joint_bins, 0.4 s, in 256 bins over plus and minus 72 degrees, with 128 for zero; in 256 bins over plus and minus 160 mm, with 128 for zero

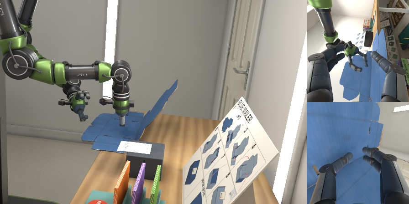R joints -13 8 87 5 -91 -82, 512 -15 60, -2 72 -70, -11 69 71, 23, tips 0 -21 145, 12 19 147, -12 20 146. L joints -10 -29 93 73 -42 -97, 345 1 78, 52 -83 17, 10 -13 -99, 63, tips 0 41 145, 12 -39 146, -12 -39 146. Torso joints 697. Base. Camera 722 -1307 503, -7 96 -27, 99 10 9

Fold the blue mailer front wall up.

129 130 119 132 133 124 47 128 128 128 128 128 128 128 128 128 103 130 118 130 164 146 128 128 128 128 128 128 128 128 128 128 128 128 128 128
